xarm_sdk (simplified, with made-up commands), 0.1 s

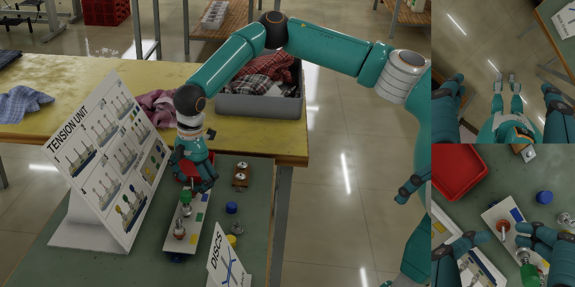R 509 -487 63, 0 0 -100, -22 98 0, 35, tips 0 -27 129, 12 26 131, -12 26 131. L 435 63 284, 0 0 -100, 0 -100 0, 126, tips 0 75 145, 12 -74 147, -12 -74 147. Camera 1033 243 734, -54 -66 -52, -77 63 0
right.set_servo_cartesian([509.2, -487.1, 63.4, -179.9, -0.1, -167.5])
right.set_gripper_position(237)
right.move_thumb(0.0, -26.6, 129.0)
right.move_index(11.5, 25.7, 130.9)
right.move_middle(-11.5, 25.6, 130.8)
left.set_servo_cartesian([435.0, 63.0, 283.7, 180.0, 0.0, 0.1])
left.set_gripper_position(850)
left.move_thumb(0.0, 75.1, 145.4)
left.move_index(11.5, -74.1, 146.5)
left.move_middle(-11.5, -74.1, 146.5)

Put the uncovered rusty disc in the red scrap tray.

right.set_servo_cartesian([509.3, -487.1, 42.4, -179.6, 0.1, -167.6])
right.move_index(11.5, 26.2, 130.8)
right.move_middle(-11.5, 25.7, 130.7)
left.set_servo_cartesian([435.2, 63.3, 283.8, 180.0, 0.0, 0.1])
